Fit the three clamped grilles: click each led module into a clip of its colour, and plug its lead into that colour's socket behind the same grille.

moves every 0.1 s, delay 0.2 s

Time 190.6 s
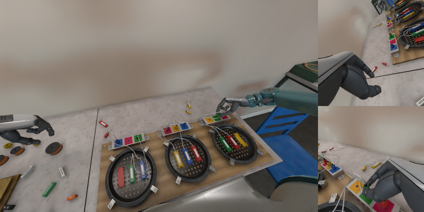C547 R584610342441569457442501582002t515534624i516557625m507545563e623542284 L396583294500600500431500428014t515474624i515433626m506456574e367533208 E484548

R500506500
R500506500t500509497i501491497
Rt500511497i502489497
Rt500513496i502488496
Rt500514496i502486495
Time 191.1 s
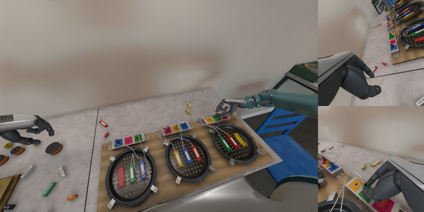C547 R584612342441569458443501582002t517534624i516557625m507545563e623544284 L396583294500600500431500428014t515474624i515433626m506456574e367533208 E484548

Rt500518494i503482493
R502504498501500501500t501522491i504478490
R503505498503500502500t501522491
R503506498504500503500t501522491i503477489
R502508498504500503500i504477490
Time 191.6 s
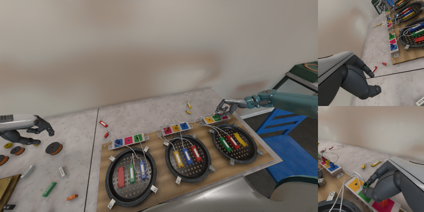C547 R584612342440569459443499582001t517535624i517557625m507545563e623545283 L396583294500600500431500428014t515474624i515433626m506456574e367533208 E484548

R501509498504500503500
R500510498504500502500
R500511498503500501500e500512495
R499511498
hold
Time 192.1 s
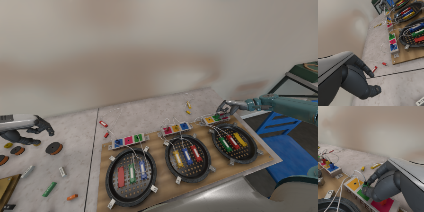C547 R585614342436568464443490582000t519536623i518557626m507545563e623550281 L396583294500600500431500428014t515474624i515433626m506456574e367533209 E484548

hold
hold
hold
R499505498494500496500t498518493i502479490
R499501499490500493500t496507497i500490495m500499504
R499500499493500494500t496495500i499504499m500496507
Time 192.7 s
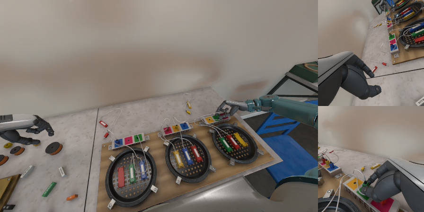C547 R584613342438568461443495582000t518536623i516557626m507545563e623550281 L396582294500600500431500428014t515474624i515433626m506456574e367533208 E484548

R500501499497500497500t497491501i499509500m500499510
Rt498490501i499510500m500500507
Rt499493501i499508500
R500499500t500498500i500503500m499500503
hold
